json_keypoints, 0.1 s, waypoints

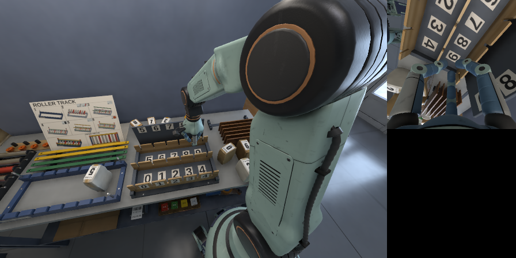R 377 -25 1018, -3 3 -100, 93 -36 -4, 19, tips 0 -17 147, 15 9 147, -15 9 147. Base. Head -30 47. Camera 41 170 1528, 58 -34 -74, -51 -86 0
{"arm": {"points": [380.9, -28.2, 1137.8, 358.8, -17.7, 1018.7, 394.9, -31.5, 1017.1], "thumb": [0.0, -17.3, 147.0], "index": [14.7, 8.7, 146.7], "middle": [-15.5, 8.5, 147.0]}, "base": [0.0, 0.0, 0.000], "head": [-0.531, 0.828]}

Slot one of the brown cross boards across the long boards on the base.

{"arm": {"points": [381.9, -127.0, 1129.3, 361.0, -117.5, 1009.9, 397.5, -131.4, 1008.8], "thumb": [0.0, -16.6, 146.2], "index": [14.5, 8.2, 146.2], "middle": [-15.4, 8.4, 147.0]}, "base": [0.5, -0.1, 0.001], "head": [-0.531, 0.826]}
